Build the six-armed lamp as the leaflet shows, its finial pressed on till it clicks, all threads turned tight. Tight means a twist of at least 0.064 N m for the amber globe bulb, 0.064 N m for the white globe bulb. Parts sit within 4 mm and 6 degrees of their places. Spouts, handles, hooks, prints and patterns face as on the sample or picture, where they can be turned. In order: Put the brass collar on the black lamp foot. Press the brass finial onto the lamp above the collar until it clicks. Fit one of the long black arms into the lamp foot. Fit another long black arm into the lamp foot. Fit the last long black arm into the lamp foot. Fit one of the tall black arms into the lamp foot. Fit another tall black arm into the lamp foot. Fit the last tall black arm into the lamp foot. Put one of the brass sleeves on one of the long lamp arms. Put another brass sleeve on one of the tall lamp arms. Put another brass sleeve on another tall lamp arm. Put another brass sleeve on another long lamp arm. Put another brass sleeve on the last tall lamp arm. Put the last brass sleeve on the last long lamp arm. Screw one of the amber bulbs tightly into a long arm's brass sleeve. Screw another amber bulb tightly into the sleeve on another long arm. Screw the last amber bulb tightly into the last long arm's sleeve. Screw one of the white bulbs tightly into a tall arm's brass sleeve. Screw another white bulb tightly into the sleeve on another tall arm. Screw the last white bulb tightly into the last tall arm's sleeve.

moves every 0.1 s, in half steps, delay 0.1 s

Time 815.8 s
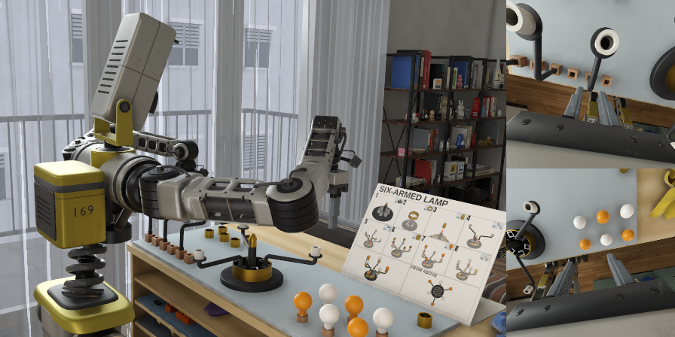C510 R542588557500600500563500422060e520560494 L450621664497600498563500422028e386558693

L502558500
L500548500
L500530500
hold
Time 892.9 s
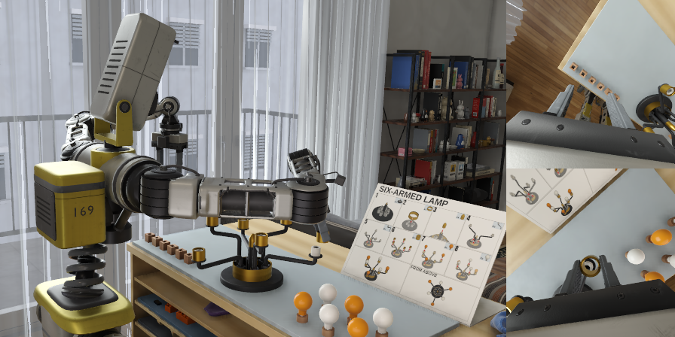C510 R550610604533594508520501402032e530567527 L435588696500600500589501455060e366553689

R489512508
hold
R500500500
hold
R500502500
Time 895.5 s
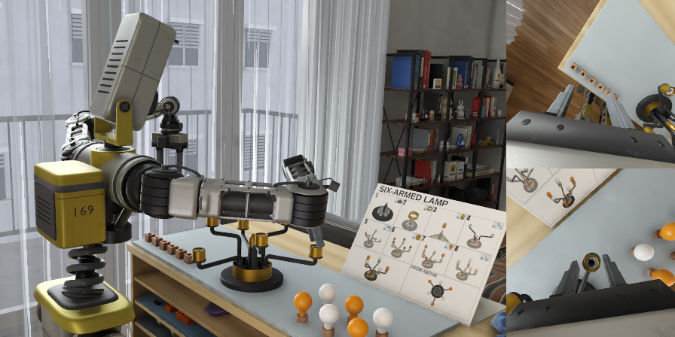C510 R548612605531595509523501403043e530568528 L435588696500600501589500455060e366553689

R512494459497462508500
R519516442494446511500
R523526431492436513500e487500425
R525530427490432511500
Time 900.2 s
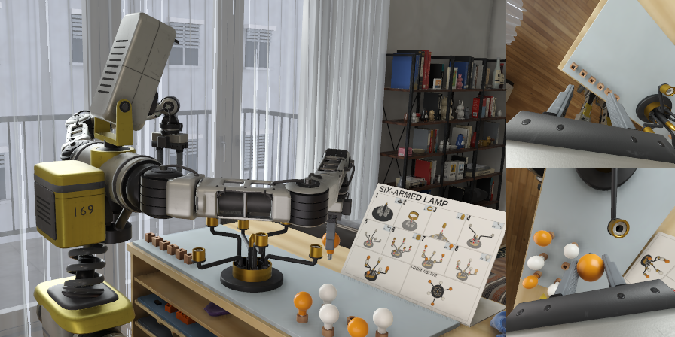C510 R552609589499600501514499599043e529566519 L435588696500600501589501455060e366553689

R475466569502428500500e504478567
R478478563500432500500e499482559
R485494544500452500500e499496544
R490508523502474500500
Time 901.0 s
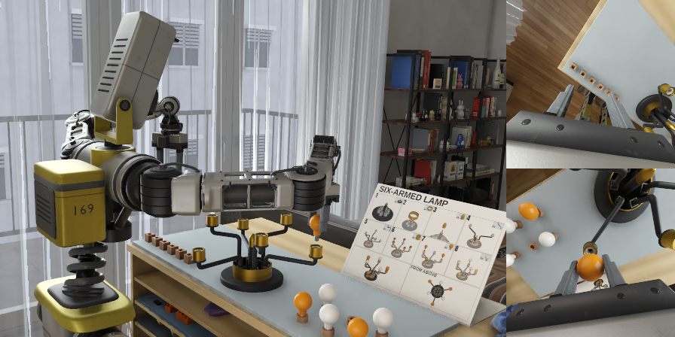C510 R546605605498600501455498589043e529562536 L435588696500600501589501455060e366552689

R500500500500500500508
R502510500498500500500
R502522498
R500524498
R500520500
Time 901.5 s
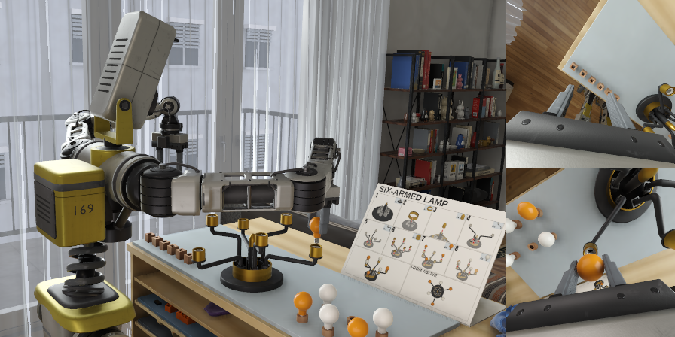C510 R547607605498600500455499589043e529563536 L435588696500600501589500455060e366552689

R500518500
R500516500
R500510500
R500504500
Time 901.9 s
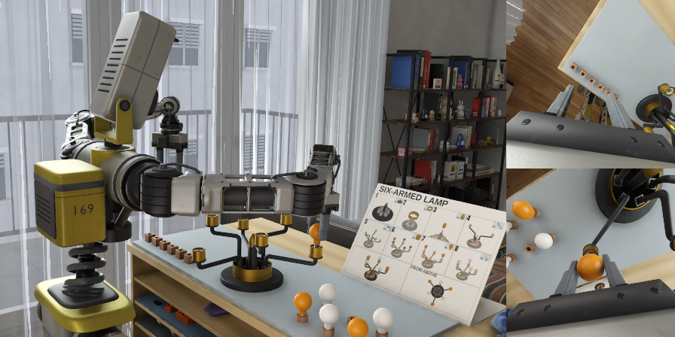C510 R547611605498600500455499589043e529566536 L435588696500600501589501455060e366552689

hold
hold
R500500500498544500500
R500500500498588500500
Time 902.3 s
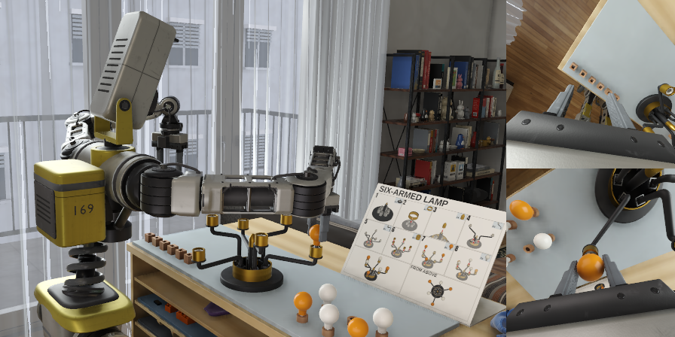C510 R547611605498600501468499595043e529566536 L435588696500600501589501455060e366552689

R500500500498602502500e502496500
R500500500498602502500
R500500500498604500500
R500500500498604500500
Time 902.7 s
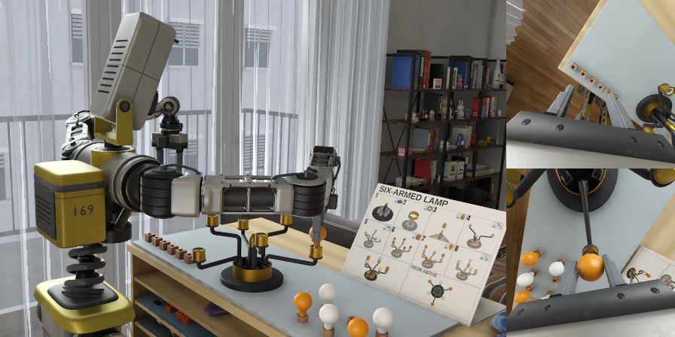C510 R547612605498600501534500594043e529565536 L435588696500600500589501455060e366553689

R500500500498604502500e500498498
R500500500498604502500
R500500500498604502500
R500500500498604502500
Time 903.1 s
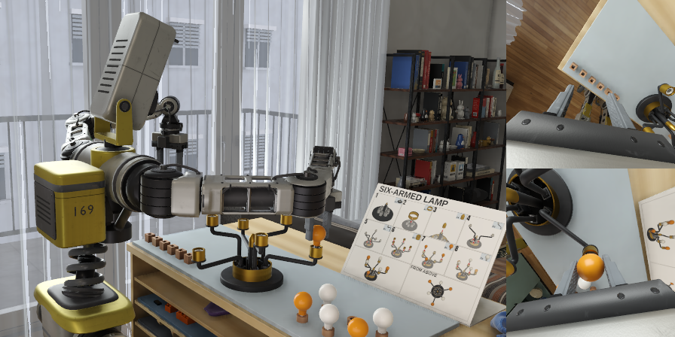C510 R547612605498600501595502532043e529566536 L435588696500600501589500455060e366552689

R500500502498604502500e500496498
R500500500498602502500
R500500500498602502500
R500500500498604502500
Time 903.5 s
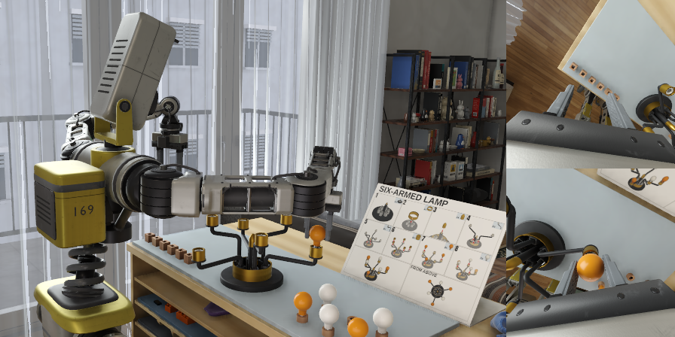C510 R547612605498600501590502456043e529566536 L435588696500600501589501455060e366552689

R500500500500604500500
R500500500500604500500e501498496
R500500500498604502500
R500500500498604502500
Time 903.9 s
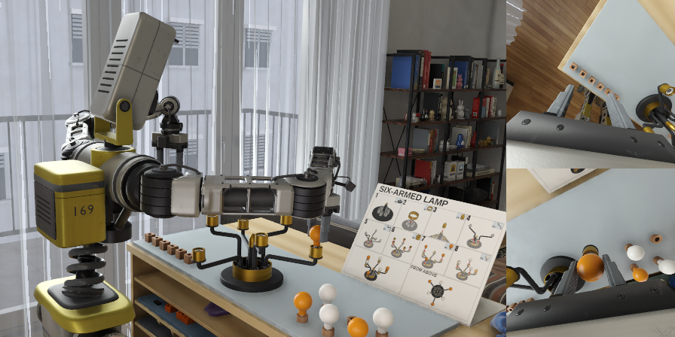C510 R547612605499600501541502409043e529566535 L435588696500600501589501455060e366552689

R498500500498604502500e500498498
R498500500498604500500
R500500500498604500500
R500500502500604500500
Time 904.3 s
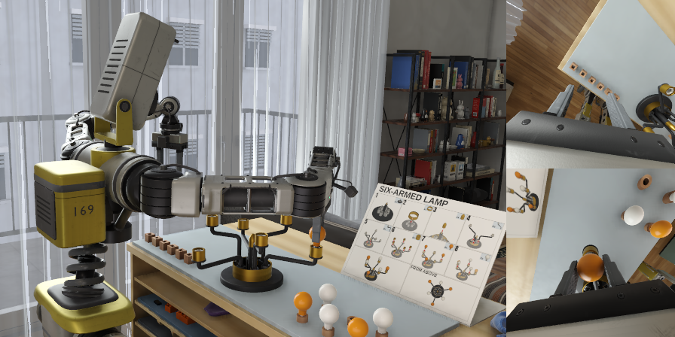C510 R547612605498600500454500411043e529566536 L435588696500600501589501455060e366552689

R500502500498604500500e500498498
R500502500498604500500
R500500500498604500500
R500500500498596500500
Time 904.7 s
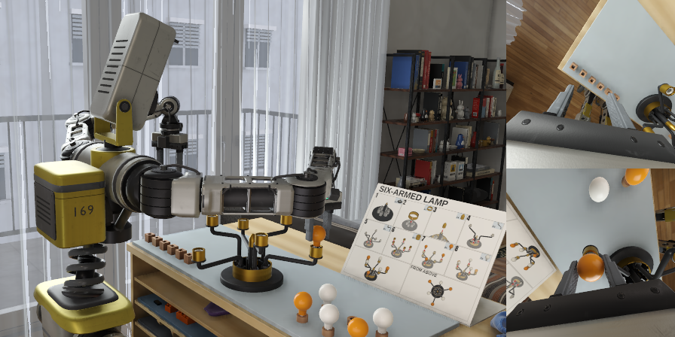C510 R547612605498600500405498470043e529566536 L435588696500600501589501455060e366553689

R500500500500560500500
R500500500500522500511
hold
hold
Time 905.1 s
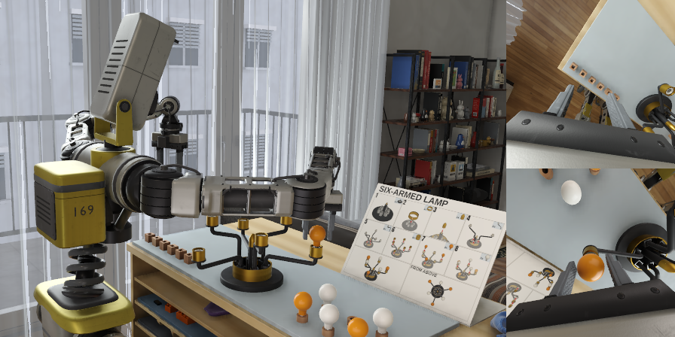C510 R547612605498600500400498497054e529567536 L435588696500600501589500455060e366553689

hold
R500500500500492498500
R500500500500452498500e500494498
R500500500502412500500
R500500500502394500500
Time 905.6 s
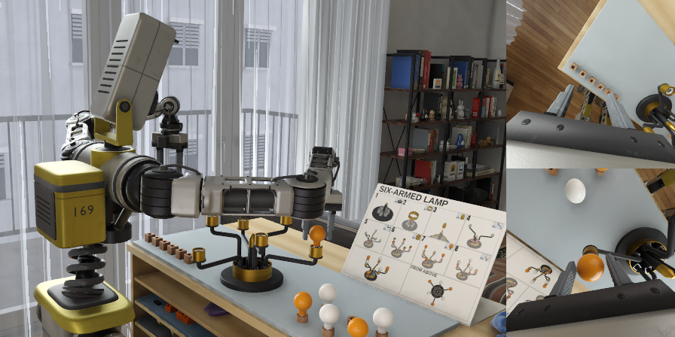C510 R547612605499600500404499472054e529566536 L435588696500600501589501455060e366553689

R500502500502392500500
R500502500502390500500e500496498
R500500500502390498500
R502498500502390498500
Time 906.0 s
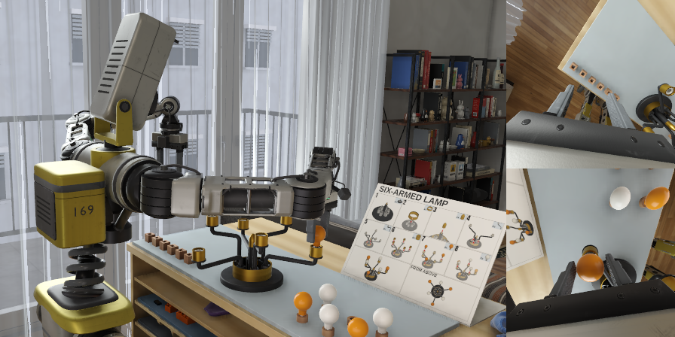C510 R547612605498600501456500410054e529566535 L435588696500600501589501455060e366553689

R500500500502390500500
R500500502502392500500e500498500
R500500502502392498500
R500500500502390498500
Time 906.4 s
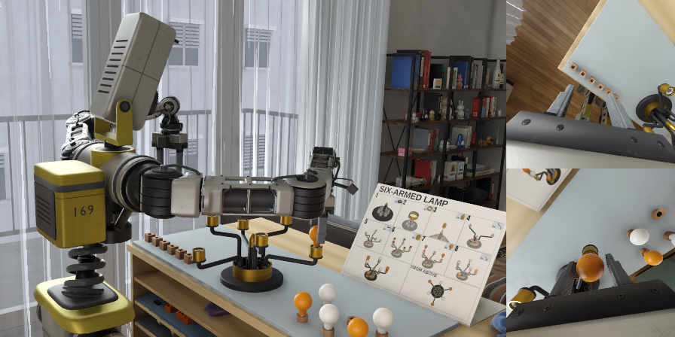C510 R547612605498600501536502407054e529566535 L435588696500600501589501455060e366552689

R500502500502390500500e500496498
R500500500502390500500
R500498500502390498500
R500500500502392498500
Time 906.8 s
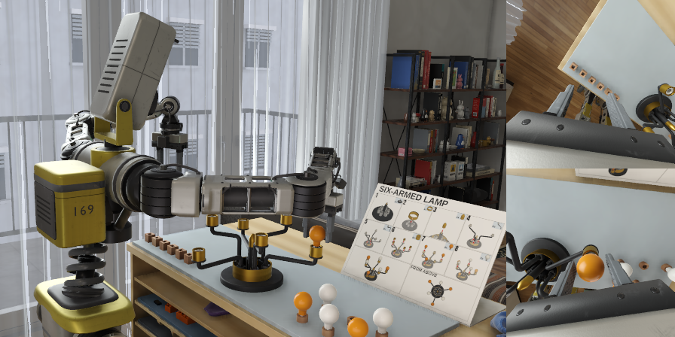C510 R547612605498600501589503455054e529566535 L435588696500600501589501455060e366552689

R500500500502392498500
R498500500500390498500e500496500
R498500500500390500500
R500500500502390500500
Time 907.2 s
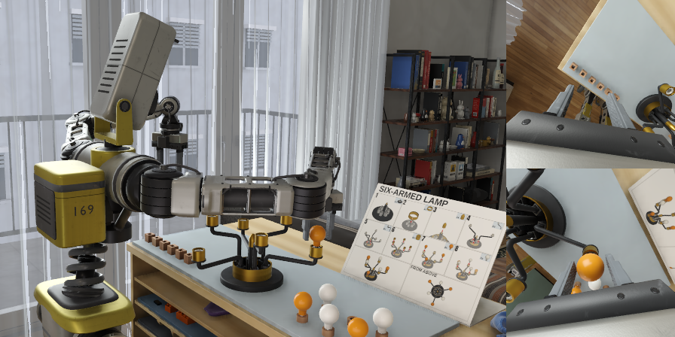C510 R546612605498600501589501545054e529566536 L435588696500600501589501455060e366552689

R500500500502390500500
R500500498502392498500e501496496
R500500500502392498500
R500500500502390500500
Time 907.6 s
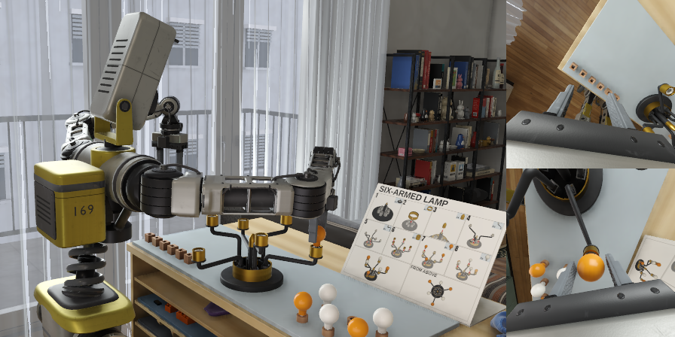C510 R546612605498600500537500593054e529566536 L435588696500600501589501455060e366552689

R500500500502390500500
R502500500502390498500e500496498
R500500500502390498500
R500500500502392500500
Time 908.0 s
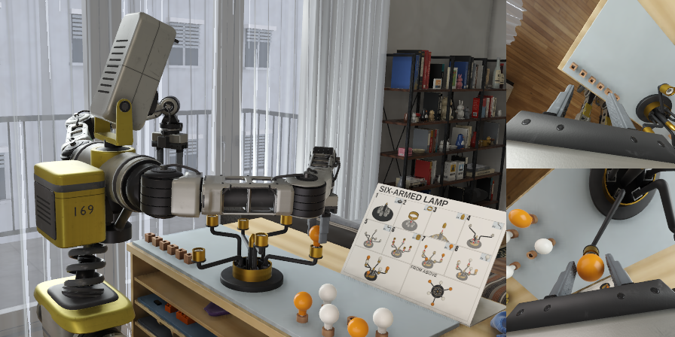C510 R547612605498600500446499584054e529566536 L435588696500600501589500455060e366552689

R500500498502398500500
R500500500502436500500
hold
R500500500500498500500
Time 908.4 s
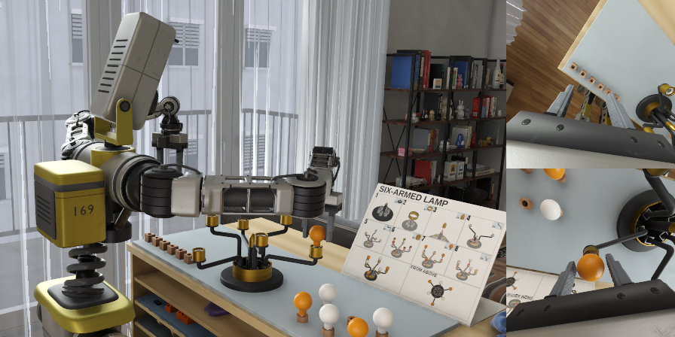C510 R547612605498600500409498541054e529566536 L435588696500600501589501455060e366552689

hold
R500500500500500500487
hold
hold
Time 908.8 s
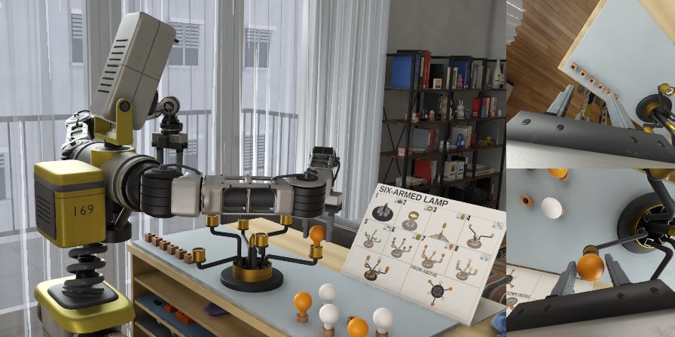C510 R547612605498600500408498540044e529566536 L435588696500600501589501455060e366552689

hold
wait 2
R500500500500546500500e502494500
R500500500498592500500
R500500500498608502500
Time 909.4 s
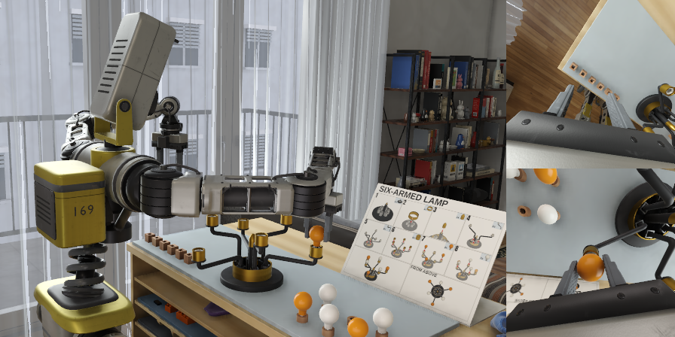C510 R547612605498600500420498561044e529566536 L435588696500600501589501455060e366552689

R500500500498610502500
R500500500498610500500e502496502
R500500500498610500500
R500500500498610500500
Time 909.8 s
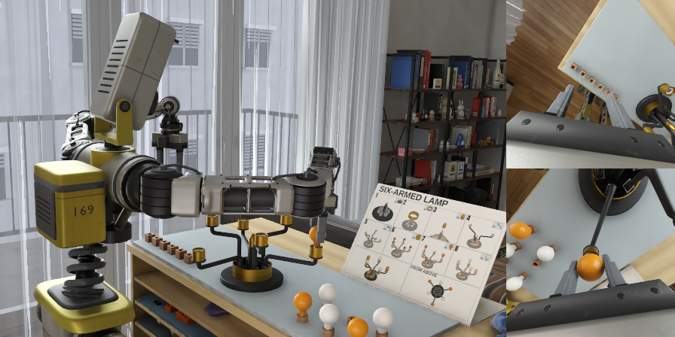C510 R546612605498600501502499600044e529566535 L435588696500600501589500455060e366552689

R500500500498610500500
R500500502498608502500e502494502
R500500500498608502500
R500500500498610500500
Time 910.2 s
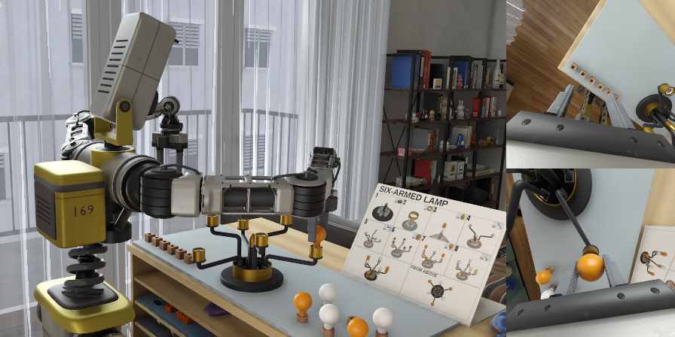C510 R547612605498600501575501566044e529566535 L435588696500600501589501455060e366553689

R500500500498610500500
R502500500498610502500
R502502500498610502500e500496498
R500502500498610500500
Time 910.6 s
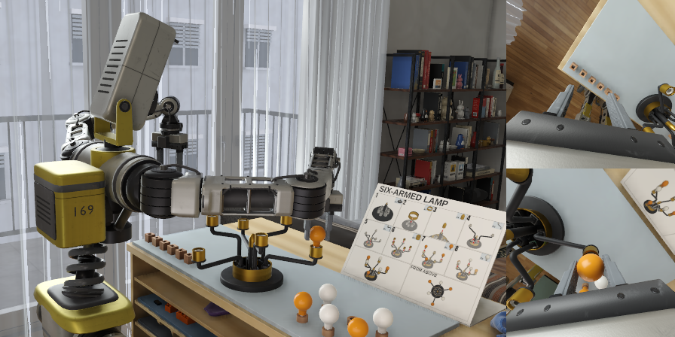C510 R547612605497600501599503489044e529566535 L435588696500600501589501455060e366552689

R500500500496610499500
R500500500496608499500
R500502500498608500500
R500502500498610500500e500498498
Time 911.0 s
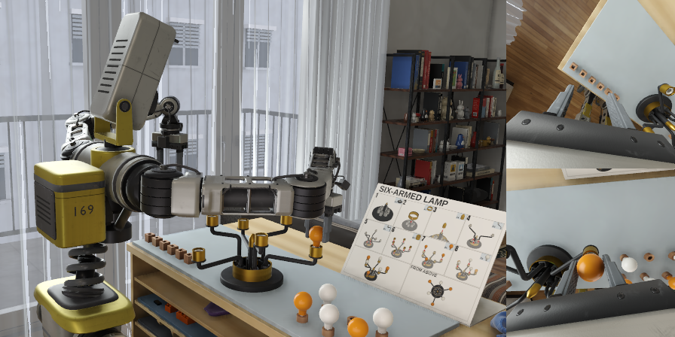C510 R547612605498600501567502426044e529566536 L435588696500600501589501455060e366552689

R500502500498610500500
R500500500498610500500
R500500500498610502500
R500500500498608502500e500496500
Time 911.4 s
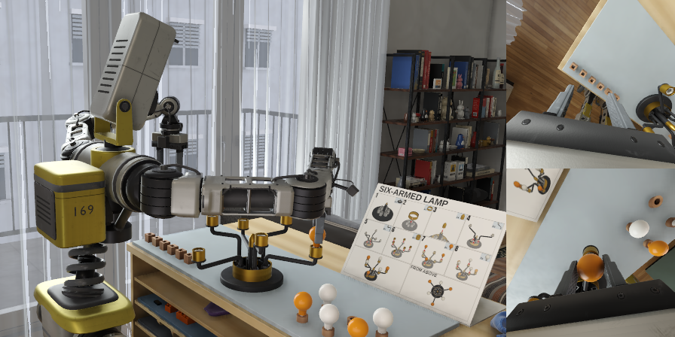C510 R547613605498600501479500402044e529567536 L435588696500600501589501455060e366553689

R500500500498608500500
R500500500498610500500
R500500500498610500500
R500500500498610500500e500500500
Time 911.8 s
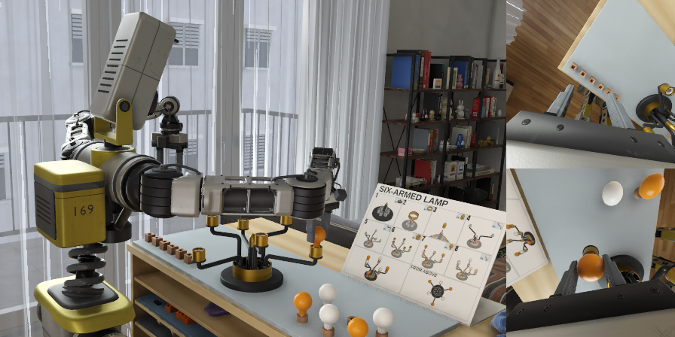C510 R547613605499600500414499450044e529567536 L435588696500600501589501455060e366552689

R500500500498602500500
R500500500500564500500
R500500500500522500510
hold
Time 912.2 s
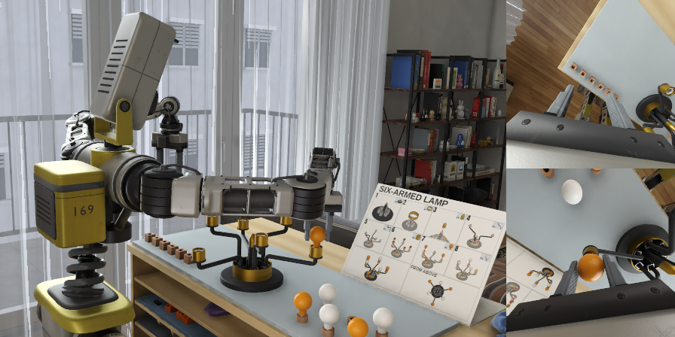C510 R547613605498600500400498497044e529567536 L435588696500600501589501455060e366552689

hold
hold
R500500500500492500500
R500500500502454500500
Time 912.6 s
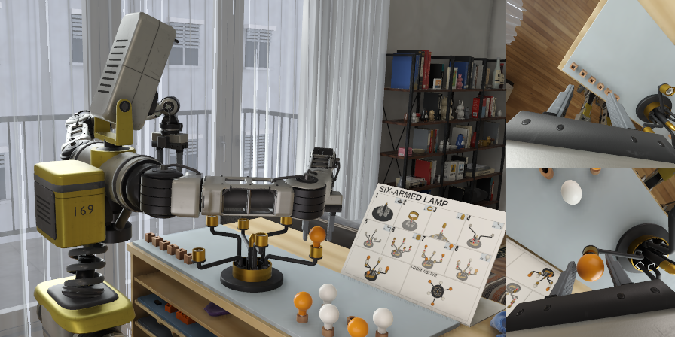C510 R547613605498600500400498496054e529567536 L435588696500600501589501455060e366552689

R500500500502412500500e500494498
R500500500502394498500
R500500502502392498500
R500502500502390500500
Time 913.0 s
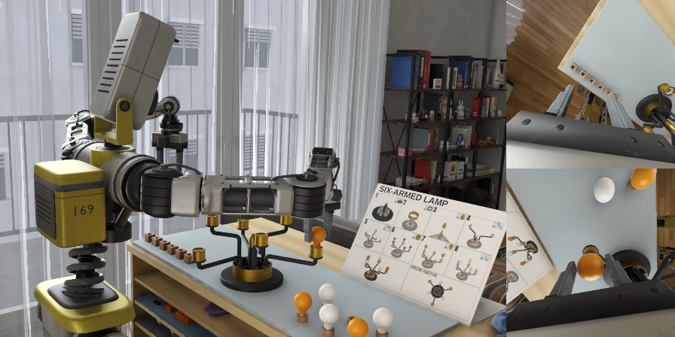C510 R547613605499600501423499436054e529566536 L435588696500600501589501455060e366552689

R500500500502390500500
R500500500502392498500e502492500
R500500500502390498500
R500498500502390500500
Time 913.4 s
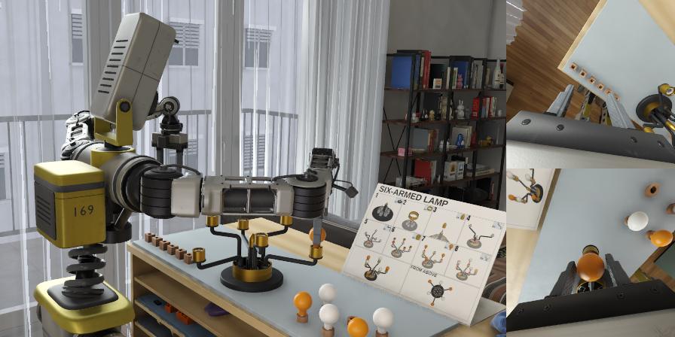C510 R547613605499600501495501400054e529566535 L435588696500600500589501455060e366553689

R500500500502392500500
R500502500502390500500
R500500500502390498500e500496498
R500500500502390498500
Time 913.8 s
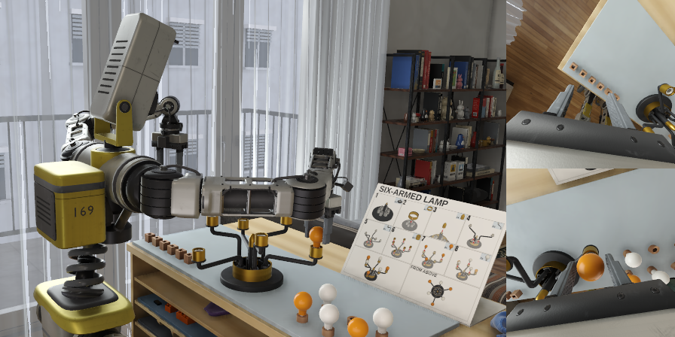C510 R547613605498600502578502437054e529566535 L435588696500600501589500455060e366553689

R500500500502390498500
R500500500500392500500
R500500500500392500500e500494502
R500500500502390498500
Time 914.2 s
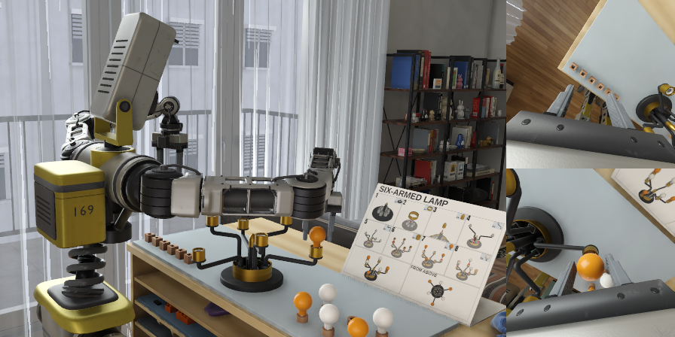C510 R547613605498600501599502515054e529566536 L435588696500600501589501455060e366552689

R500500500502390498500
R498500500502390500500
R500500500502390500500
R500500500502392500500e500494498
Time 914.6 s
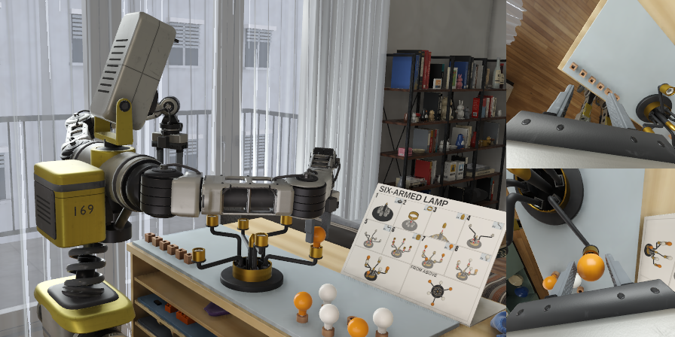C510 R547613605497600501555501584054e529567536 L435588696500600501589501455060e366552689

R500500500502392498500
R500500500502390498500
R500500500502390500500
R500500500502390500500
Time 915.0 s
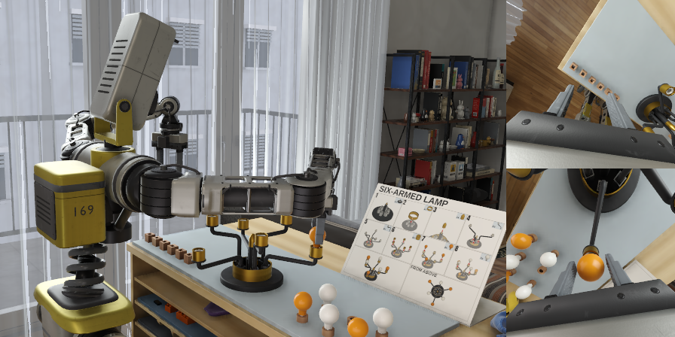C510 R547613605498600500485499599054e529566536 L435588696500600501589500455060e366553689

R500500500502390498500e501494496
R500500500502390498500
R500500500502398500500
R500500500502438500500
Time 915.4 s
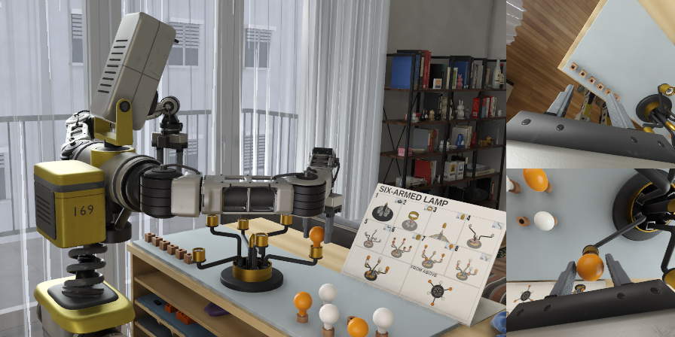C510 R547613605498600500412498548054e529566536 L435588696500600501589500455060e366552689

R500500500500478500500
hold
R500500500
R502500500500502500488
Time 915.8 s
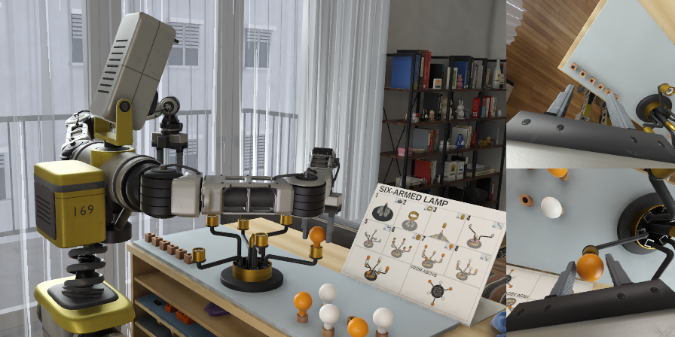C510 R546613605498600500408498539054e529566536 L435588696500600501589501455060e366552689

hold
R500500500
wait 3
R500500500500546500500
R500500500500592500500e501498496
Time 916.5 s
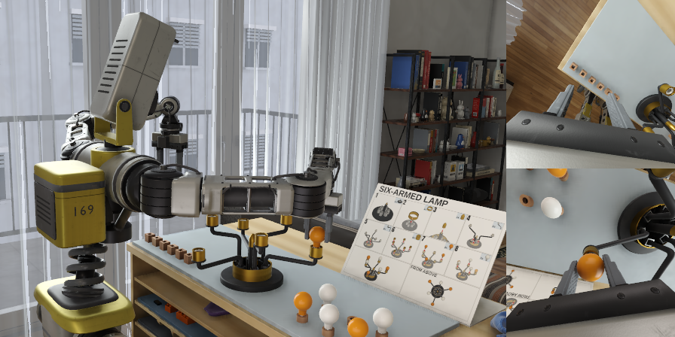C510 R547613605498600500410498544043e529566536 L435588696500600501589501455060e366552689

R498500500498608500500
R498500500498610502500
R500500502498610502500
R500500502498610502500e500498500
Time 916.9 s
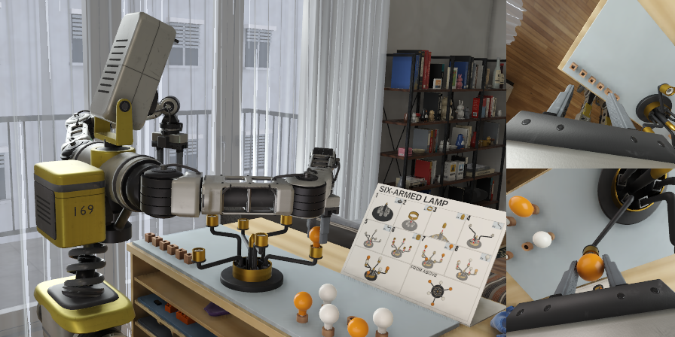C510 R547613605498600500471499596043e529567536 L435588696500600501589501455060e366552689

R500500500498610500500
R500500500498608500500
R500500500498608500500e500498498
R500500500498610502500
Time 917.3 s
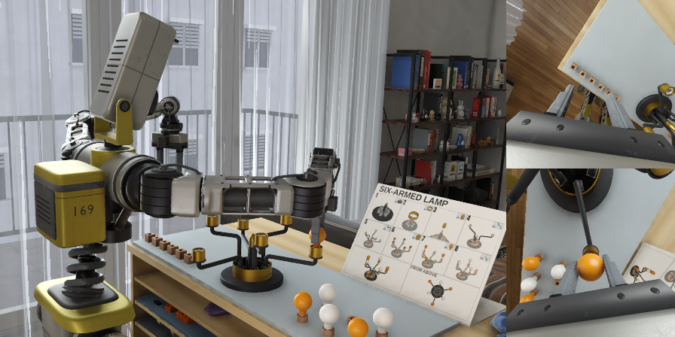C510 R547613605498600501551501586043e529566536 L435588696500600501589501455060e366552689

R500500500498610502500
R500500500498610500500
R500500502498610500500e500496498
R500502500498610500500
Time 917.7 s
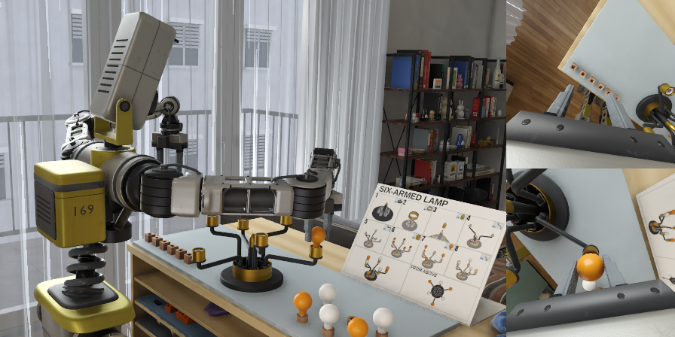C510 R547613605498600501595502530044e529567536 L435588696500600501589501455060e366552689

R500502500498610500500
R500502500498608500500
R500502500498608500500e500498498
R500502500498610500500
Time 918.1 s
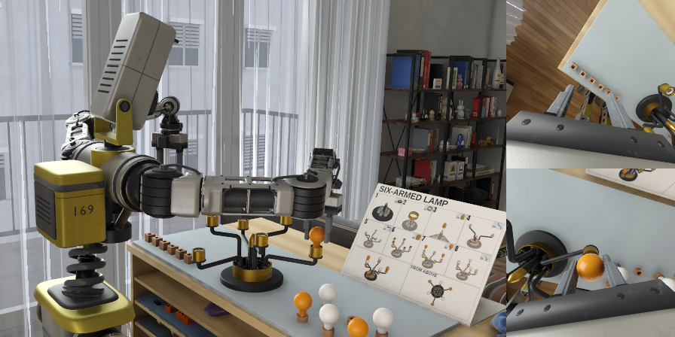C510 R547613605498600501581502441044e529566535 L435588696500600501589501455060e366553689

R500500500498610500500
R500500500498610500500
R500500500498610502500e500498500
R500502500498610502500
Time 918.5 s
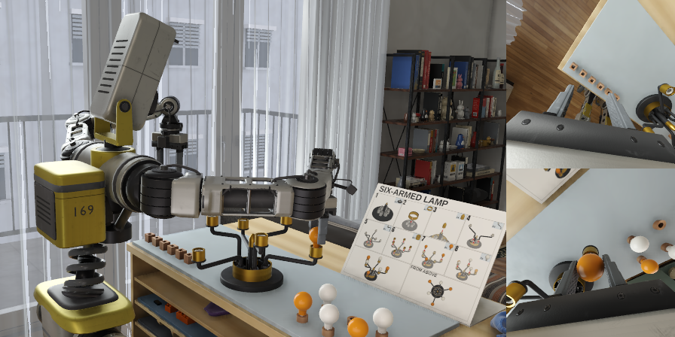C510 R547613605499600501510501401043e529567535 L435588696500600501589501455060e366552689

R500500500498608500500
R500500500498608500500
R500500500498610502500e500498500
R500500500498610502500
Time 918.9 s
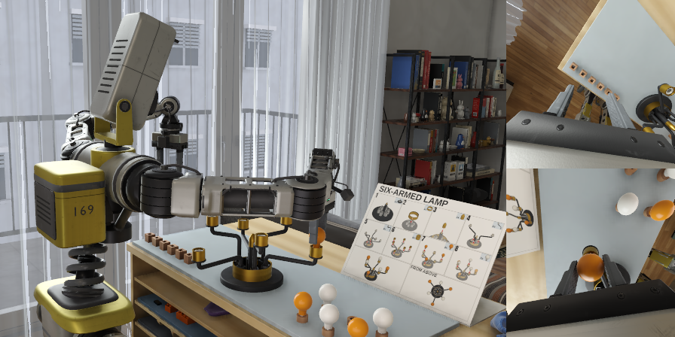C510 R547613605499600501442500419043e529567536 L435588696500600501589501455060e366552689

R500500500498610500500
R500500500498602500500
R500500500498564500500e500496500
hold
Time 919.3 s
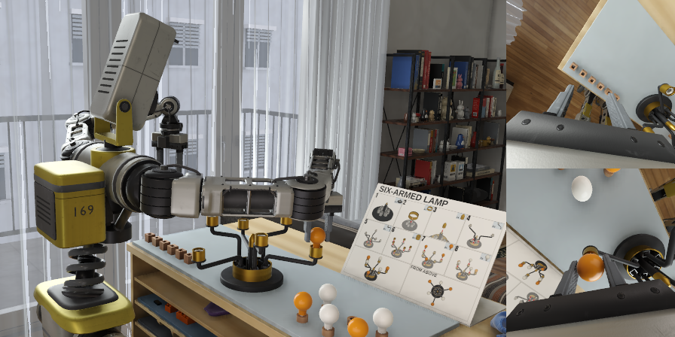C510 R547613605498600500400498493043e529567536 L435588696500600501589501455060e366553689

hold
hold
R500500500500500500510
hold
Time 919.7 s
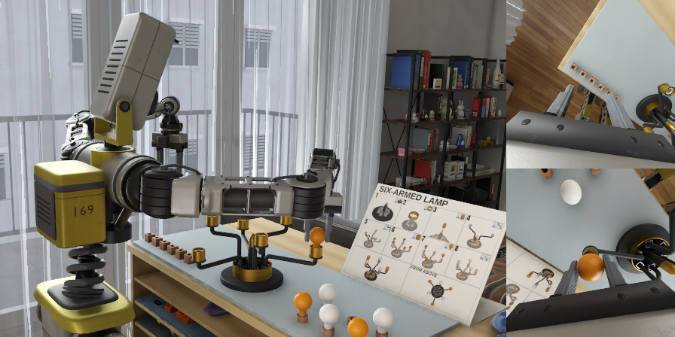C510 R547613605498600500400498496043e529567536 L435588696500600501589501455060e366553689

hold
hold
R500500500500476498500
R500500500502436498500
R500500500502410500500
